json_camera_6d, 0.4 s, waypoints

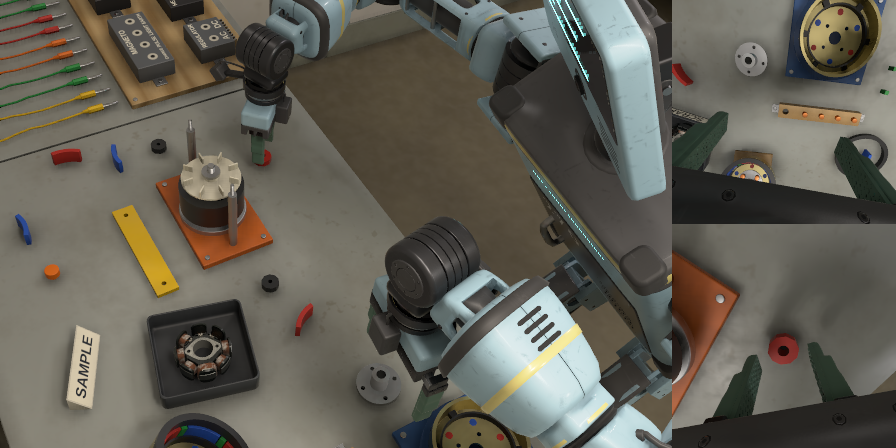R -129 -138 1394, -9 63 77, 22 -74 64, 49. L 74 169 929, -10 64 77, 40 73 -55, 110. Base. Camera 1029, 9 -64 -76
{"right": {"position": [-0.129, -0.138, 1.394], "rotation": [-0.972, -0.223, 0.073, 0.217, -0.740, 0.636], "gripper": 0.049}, "left": {"position": [0.074, 0.169, 0.929], "rotation": [0.909, -0.256, 0.329, 0.405, 0.728, -0.554], "gripper": 0.110}, "base": [0.000, 0.000, 0.000]}

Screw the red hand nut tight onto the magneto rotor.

{"right": {"position": [-0.132, -0.125, 1.410], "rotation": [-0.971, -0.226, 0.075, 0.221, -0.739, 0.636], "gripper": 0.049}, "left": {"position": [0.074, 0.169, 0.929], "rotation": [0.909, -0.255, 0.328, 0.405, 0.728, -0.554], "gripper": 0.110}, "base": [0.000, 0.000, 0.000]}
